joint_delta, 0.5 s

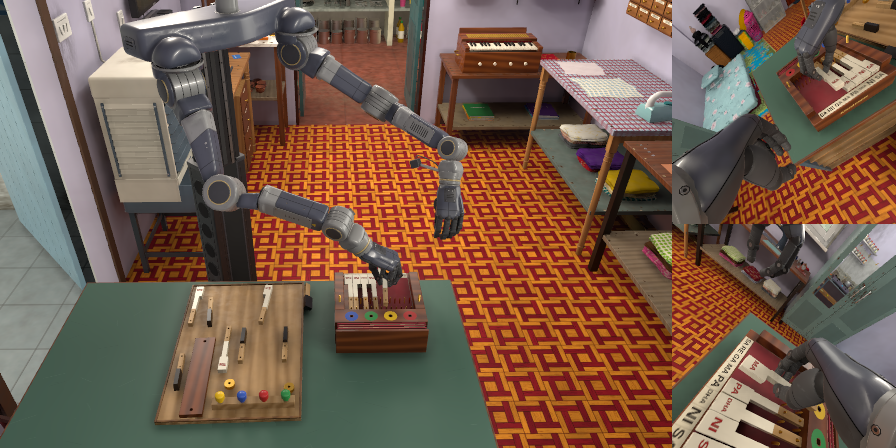R joints 10 45 -52 45 52 -40 -27, 631 -27 935, 5 5 -100, 74 67 7, 7, tips 15 36 124, 24 59 125, 6 58 126, -11 43 56, -22 42 51. L joints 23 62 -62 32 79 -62 -52, 647 198 990, -13 5 -99, -64 76 12, 20, tips 15 -29 124, 21 -64 125, 4 -64 126, -12 -65 122, -28 -67 109. Torso joints 778. Base. Camera 1282 -954 1890, -55 62 -56, 75 67 0

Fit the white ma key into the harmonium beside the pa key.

R499497501497501504496493t501512496i499494498m500493498r500500500l500500500 L499501500499500500500499t500499500i500500500m500499499r500500500l500500500 B500500500
